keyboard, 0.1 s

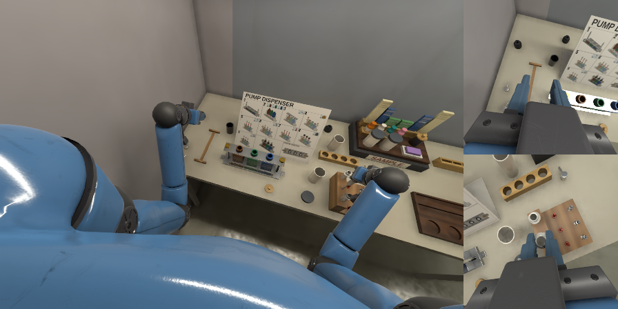R 499 650 292, 27 86 42, 84 0 -54, 19. L -141 531 515, 19 71 68, 96 0 -27, 38. Base. Head 18 58. Camera 1653, 0 85 53, 100 0 0

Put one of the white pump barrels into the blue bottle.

R> a8 r14 w3 q1 x6
